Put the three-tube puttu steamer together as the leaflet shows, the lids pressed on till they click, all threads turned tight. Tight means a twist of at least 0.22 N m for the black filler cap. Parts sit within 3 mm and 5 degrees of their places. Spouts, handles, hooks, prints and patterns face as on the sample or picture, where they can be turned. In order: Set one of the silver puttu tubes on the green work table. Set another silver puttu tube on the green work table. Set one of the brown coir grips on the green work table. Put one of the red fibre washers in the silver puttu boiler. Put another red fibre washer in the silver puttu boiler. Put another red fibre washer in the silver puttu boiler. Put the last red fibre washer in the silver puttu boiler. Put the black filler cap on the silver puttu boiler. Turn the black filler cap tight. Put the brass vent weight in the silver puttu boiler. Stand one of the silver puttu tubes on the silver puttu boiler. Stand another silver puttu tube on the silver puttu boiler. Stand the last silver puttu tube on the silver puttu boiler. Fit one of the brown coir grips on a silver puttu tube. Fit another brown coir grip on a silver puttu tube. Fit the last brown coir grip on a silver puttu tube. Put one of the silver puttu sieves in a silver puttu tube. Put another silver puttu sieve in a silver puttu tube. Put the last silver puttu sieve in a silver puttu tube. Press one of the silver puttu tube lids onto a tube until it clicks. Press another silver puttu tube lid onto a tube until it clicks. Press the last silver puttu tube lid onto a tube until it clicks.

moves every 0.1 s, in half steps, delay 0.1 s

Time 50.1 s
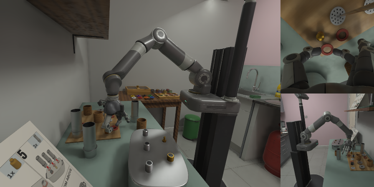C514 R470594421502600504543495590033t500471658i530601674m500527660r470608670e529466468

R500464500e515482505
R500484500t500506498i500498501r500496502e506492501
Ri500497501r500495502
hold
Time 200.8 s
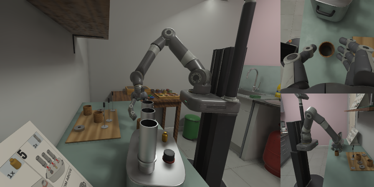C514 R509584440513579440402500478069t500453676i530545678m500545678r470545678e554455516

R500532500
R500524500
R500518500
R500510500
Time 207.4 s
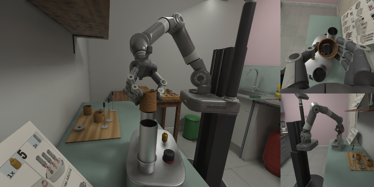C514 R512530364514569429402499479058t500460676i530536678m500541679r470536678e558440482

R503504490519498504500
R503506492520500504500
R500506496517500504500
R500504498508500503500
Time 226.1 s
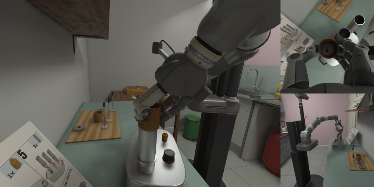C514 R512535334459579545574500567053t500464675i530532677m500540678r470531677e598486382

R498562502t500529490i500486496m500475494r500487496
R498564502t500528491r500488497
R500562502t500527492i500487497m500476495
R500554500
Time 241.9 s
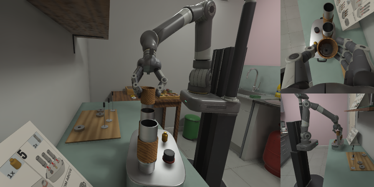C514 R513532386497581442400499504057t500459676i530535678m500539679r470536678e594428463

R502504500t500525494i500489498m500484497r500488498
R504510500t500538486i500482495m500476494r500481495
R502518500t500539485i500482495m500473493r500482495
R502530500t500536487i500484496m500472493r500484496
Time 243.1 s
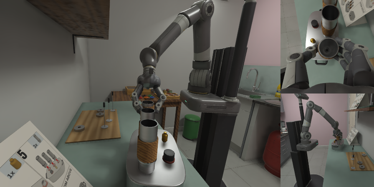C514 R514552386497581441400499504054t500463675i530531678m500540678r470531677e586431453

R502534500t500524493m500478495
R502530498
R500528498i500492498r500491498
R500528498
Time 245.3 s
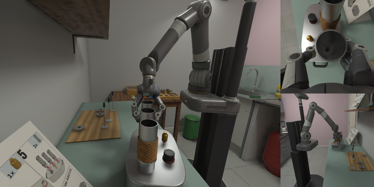C514 R514562386497581441400499504054t500463675i530531678m500540678r470531677e580434447

hold
hold
R502512500t500513497i500495499m500490499r500495499
R500508500t500499500i500499500m500499500r500499500
R500504502t500498500i500501500m500501500r500501500
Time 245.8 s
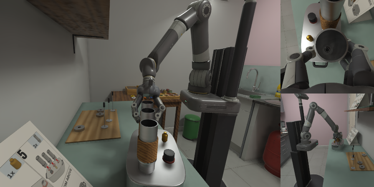C514 R514563386497581442400499504054t500463675i530531678m500540679r470531677e579434446

R498500502t500498500i500503500m500503500r500503500
Rt500497500i500504500m500504500r500504500
R498500500t500495500i500510500m500505500r500509501
R498498500t500495501i500509500m500503500r500508501
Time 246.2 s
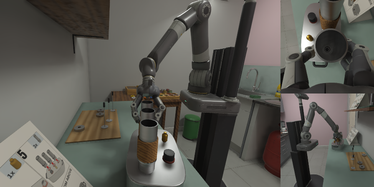C514 R514563386497581442400499504060t500459675i530534678m500543679r470534677e579434447

R498496500i500506500m500499500
R498484500t500499500m500497499
R498470500
R500456502r500501500
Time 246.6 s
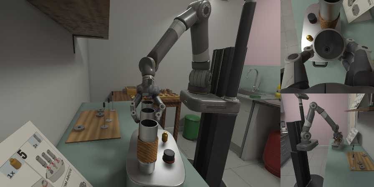C514 R513561386497581441400500504066t500455676i530542678m500544678r470541678e580433447

R500446500
R500438500
R500436500
R500442500500500500500
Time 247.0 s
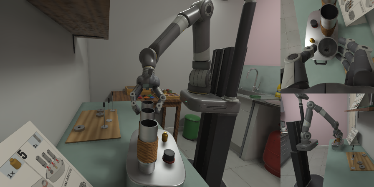C514 R513550386497581441400499504064t500456676i530542678m500542678r470542678e586430454

R500454500
R500476500
R500492500
hold
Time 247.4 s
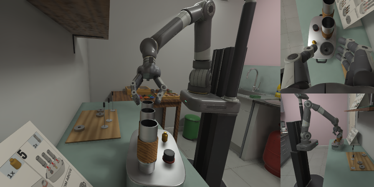C514 R513540386497581441400499504064t500456676i530542678m500542678r470542678e591429459

hold
Rt500499500i500501500r500501501
Rt500493503i500512502m500507502r500513502
Rt500477505i500535501m500522504r500538501
Rt500462503i500562491m500538502r500556494
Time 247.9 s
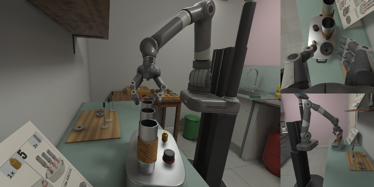C514 R513540386497581441400499504071t500452677i530549679m500546679r470549680e591429459

Rt500460498i500565481m500539498r500559484
Ri500547478m500527496r500545479
Rt500485496i500521486r500524485
Ri500507493r500514489
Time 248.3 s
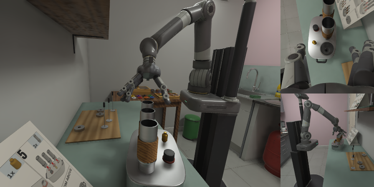C514 R513540386497581441400499504152t500412678i530619662m500588679r470615664e591429459

Ri500503497
Rt500502499i500507494m500496500r500504497
R494502505t500511500m500488500
R491504509i500507494m500488500
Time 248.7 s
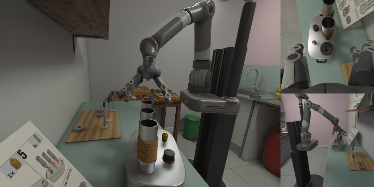C514 R513540386497581441400499504152t500410676i530619662m500587678r470625657e591429459

R487504513t500510499m500489499
R485504516t500508499m500489499
R485506516498500500500t500507499m500489500
R484506518t500506500m500488500
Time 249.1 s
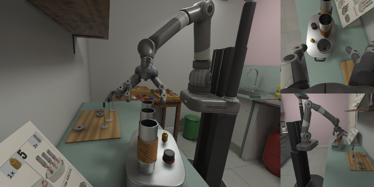C514 R510541389497581441400499504125t500423676i530624657m500571678r470625657e589429458

R482508522498500500500t500507500m500487500
R480508522496500500500t500508500m500488500
R478508524496500500500t500509500m500488500
R477508526496500500500t500509499m500488500
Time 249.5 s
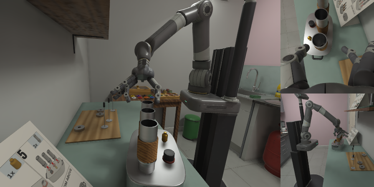C514 R506542394497579439400499504103t500430676i530625657m500556678r470625657e586430457

R477508528494500501500t500509500m500488500
R475508529494500501500t500509500m500488500
R473508529494502501500t500510500m500488500
R471506529494500501500t500510500m500488500e475510486
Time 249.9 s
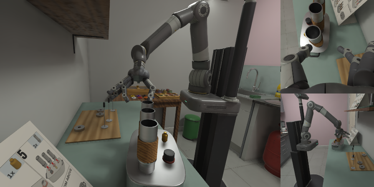C514 R500544400497577436400499504079t500440676i530625657m500542678r470625657e581431456

R471506529494500499500t500510500m500488500
R470506525494500499500t500511500m500488500
R468504525494500501500t500512500m500490500
R468502525494500501500t500512500m500495500
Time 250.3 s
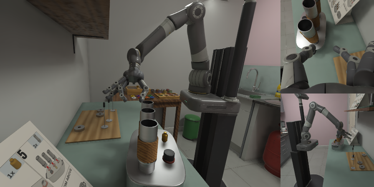C514 R494545406497574433400499504053t500452676i530625657m500528678r470625657e575434453

R468502523494500501500t500512500m500497500
R466502522494500501500t500512500
R466500522494502501500t500512500
R466502523494502501500t500501500m500498500
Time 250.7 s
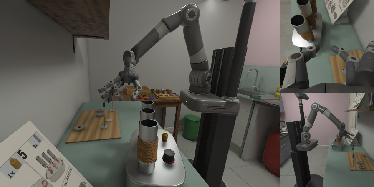C514 R486546411497571429400499504036t500465676i530625657m500524678r470625657e568437453

R466500523494500501500t500509497i500498501m500484495r500497503
R466500522494500499500t500504500i500500499m500499500r500500499
R466500522492500499500t500505500i500501499m500503501
R466502522492500501500t500503501r500501499
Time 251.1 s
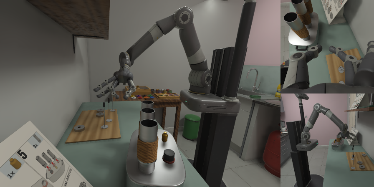C514 R479545416497567426400500504022t500472675i530623658m500517676r470623659e560440453

R466502523494500501500r500505496
R468500523494502501500r500505496
R468500523494502501500r500502498
R468502525494500501500
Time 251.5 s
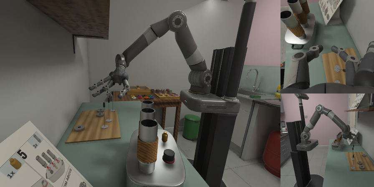C514 R471546421496563423400500504025t500474676i530625657m500523678r470625657e553444455

R468504525494500501500r500501499
R469504527494500501500
R469502527494500501500
R470502525494500501500e471524509
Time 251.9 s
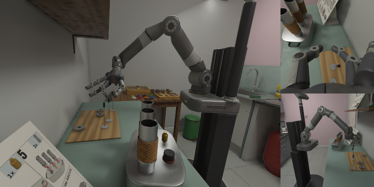C514 R464546427497560420400500504025t500474676i530625657m500523678r470623658e546449458

R472504525494502501500
R474506525494502501500
R478504524
R478506522496500500500
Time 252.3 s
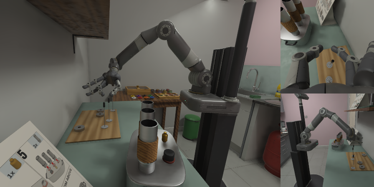C514 R458547432496557418400500505025t500475676i530625657m500523678r470624658e540454461

R480506518
R484508520496500500500
R486508518
R487510515
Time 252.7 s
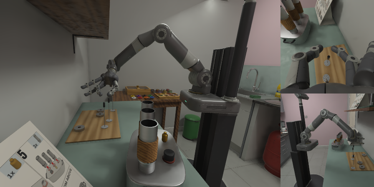C514 R454549437497555416400500504025t500475676i530625657m500523678r470624658e535458465

R489512511
R493512511
R497508506
R500502502
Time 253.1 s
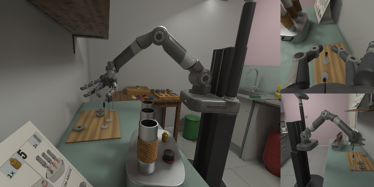C514 R452551439497554416400500504025t500475676i530625657m500523678r470624658e532461467

hold
hold
R500520500
R500538500
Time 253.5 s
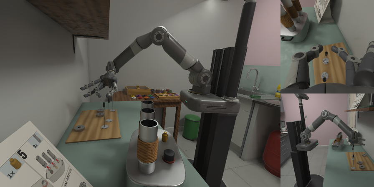C514 R452552439496554416400500504025t500475676i530625657m500523678r470624658e532461467

R500544500
R500540502
R500536502
R500530500e487516493
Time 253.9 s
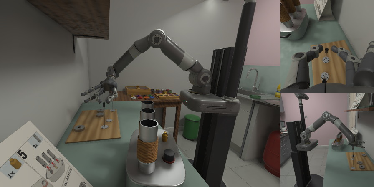C514 R452561440496554416400500504025t500475676i530625657m500523678r470624658e529465467

R500524500
R500518500
R500510500
hold
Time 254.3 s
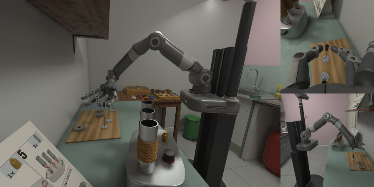C514 R452566440496554416400500504025t500475676i530625657m500523678r470624658e527469467

hold
hold
Rt500504500m500496500r500501499
Rt500510500m500495500
Rt500507500m500495500
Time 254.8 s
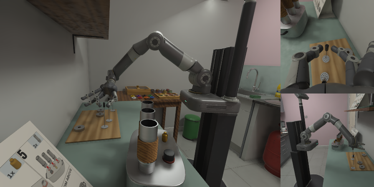C514 R452566439496554416400500504024t500475676i530625657m500522678r470624658e526469466

Rt500505500m500495500
Rt500504500m500495500
Rt500501499m500498499
Rt500505498i500497503m500493497r500500499
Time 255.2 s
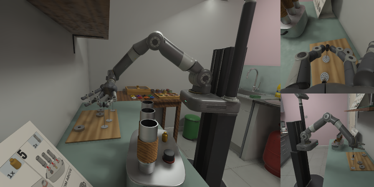C514 R452566439496554416400500504011t500482676i530625657m500516678r470623659e526469466

Rt500508497i500493506m500488495r500497503
Rt500510496i500493506m500485494r500493506
Ri500492506r500492506
R500498500t500510496i500492506r500492506
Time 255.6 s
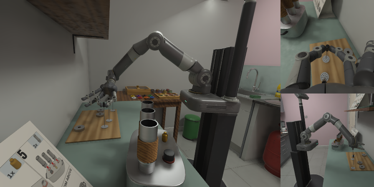C514 R452566439496554416400500504007t500484675i530620662m500514677r470619662e526469466

R500488500i500492506r500493505
R500476500i500492505r500493504
R502460502i500492505
R502450502i500492505r500495503
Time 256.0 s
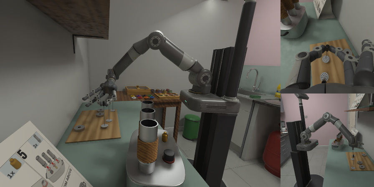C514 R451563439496554416400500504007t500484675i530610668m500514677r470609669e527467466

R500444500i500492505r500493504
R500450500
R500470500
hold
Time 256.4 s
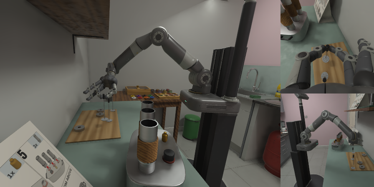C514 R452552440496555416400500504007t500484675i530601674m500514677r470601674e532461467

Rr500498501
hold
R500496498
R498484484
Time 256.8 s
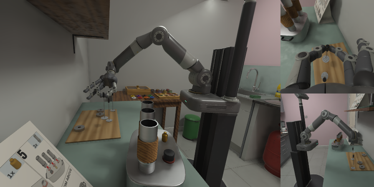C514 R452551439496554416400500504007t500484675i530600675m500514677r470599675e532461467

R501470466
R505458451e525478469
R510446443
R517436434500502500500
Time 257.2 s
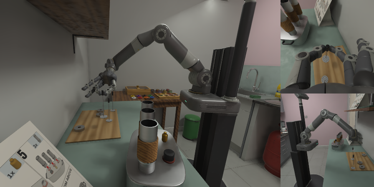C514 R452545433496554416400500504007t500484675i530600675m500514677r470599675e535458463

R525430433
R533430430500502500500
R539432430500504500500
R543434429
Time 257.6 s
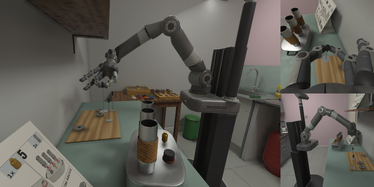C514 R457530418495555416400500506007t500484675i530600675m500514677r470599675e547448457

R545436429500502500500
R545442427500504498500
R545446425
R546450421500504500500e561472490
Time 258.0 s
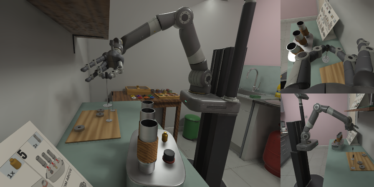C514 R467516401493555417400500509007t500484675i530600675m500514677r470599675e563439454

R546456417
R548460413498504500500
R548466415
R550470415500502500500
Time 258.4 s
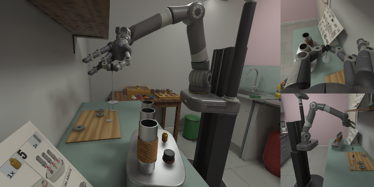C514 R477507383490554417401501512007t500484675i530600675m500514677r470599675e575433453

R552474414
R556476416
R560478420
R565482423
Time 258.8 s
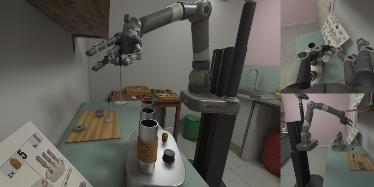C514 R489501364490555417401501513007t500484675i530600675m500514677r470599675e584431453

R569488425
R565496431
R560504438
R545514449
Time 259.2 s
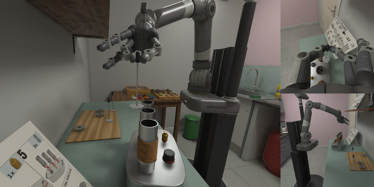C514 R504498347489555417401501513007t500484675i530600675m500514677r470599675e590429455

R532522461
R516516478
R505504493
hold
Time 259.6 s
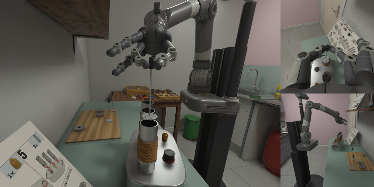C514 R511502338489555417401501513007t500484675i530600675m500514677r470599675e591429453

hold
hold
hold
hold
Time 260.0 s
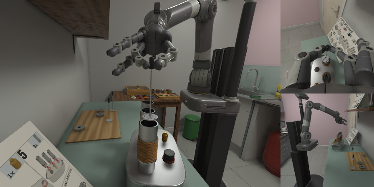C514 R511502338489554417401501513007t500484675i530600675m500514677r470599675e591429453

hold
hold
R498506500
R498514498
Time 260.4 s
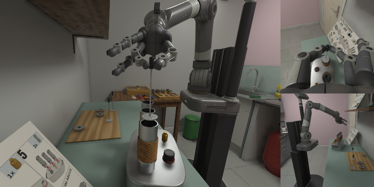C514 R511502338489554417401501513007t500484675i530600675m500514677r470599675e591429453

R498516498
R500514500
R500514502
R500514502
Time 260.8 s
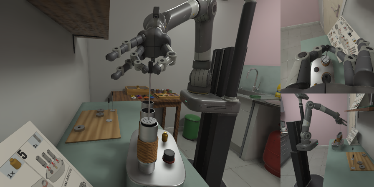C514 R511505337489554417401500513007t500484675i530600675m500514677r470599675e590430452

R500514500
R500516500
R500524500
R502534500500500502500
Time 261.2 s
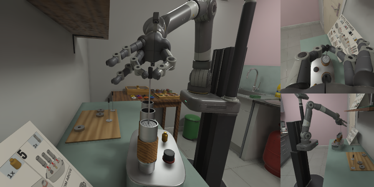C514 R511508338489554417401500513007t500484675i530600675m500514677r470599675e589430450

R502548502e494506480
R502560502
R502562500
R500560500498502502500
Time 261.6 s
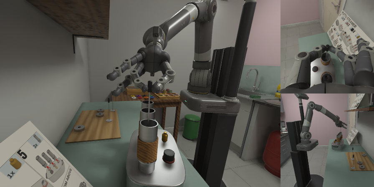C514 R511519338489554417401500513007t500484675i530600675m500514677r470599675e587432446

R502554502
R502548502
R500540502
R500534502
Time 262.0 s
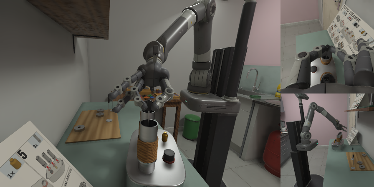C514 R511531338488554416401499514007t500484675i530600675m500514677r470599675e583434442

R502526500
R502520500
hold
hold
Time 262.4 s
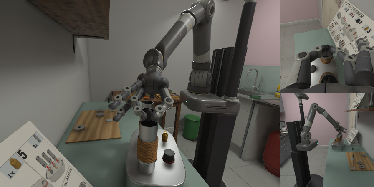C514 R511538338488554417401499513007t500484675i530600675m500514677r470599675e581436439

R500500502
hold
Rt500507497m500490496r500499500
Rt500502499m500497499
Rt500499500m500501500r500501500
Rt500498500m500502500r500501500
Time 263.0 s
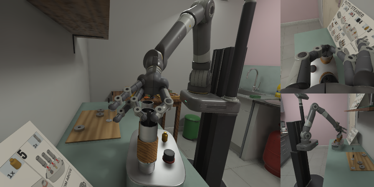C514 R511538338488554417401499514009t500483675i530600675m500515677r470598675e581436439

Rt500497500m500503500
Rt500496500m500504500
Rt500495500i500512493m500504500r500512492
Ri500515491r500519488
Rt500497500i500513491m500502500r500520487
